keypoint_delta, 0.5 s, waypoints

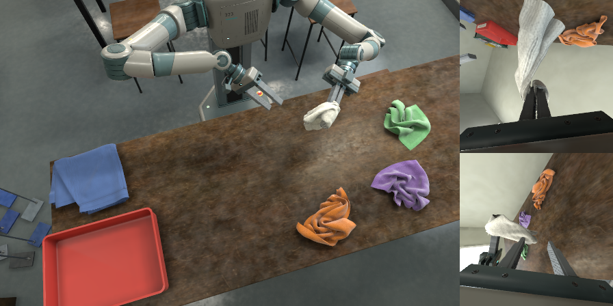R 128 962 625, 75 57 -34, -52 82 24, 60. L 311 904 544, -41 11 -91, 83 45 -32, 4. Base. Camera 1238, -4 91 40, 100 4 0

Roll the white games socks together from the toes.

R500500500500500500500500500 L500500500496498501504502498 B500500500
